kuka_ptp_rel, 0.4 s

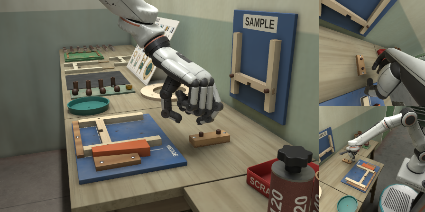R joints -31 32 97 -66 63 79, 648 197 57, -7 -12 -99, 80 -60 1, 21, tips 24 35 156, 24 93 157, 9 61 105, -14 57 94, -30 56 85. Torso joints 501. Base. Camera 394 -496 362, 23 91 -33, 97 -26 -2

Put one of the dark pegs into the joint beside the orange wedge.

PTP_REL {A1 -1.19, A2 8.24, A3 -10.75, A4 -3.83, A5 12.63, A6 1.99}
GRIP(11.6)
SET_thumb({thumb_x 0.4, thumb_y 2.1, thumb_z 0.3})
SET_index({index_x 0.8, index_y -1.9, index_z 0.3})
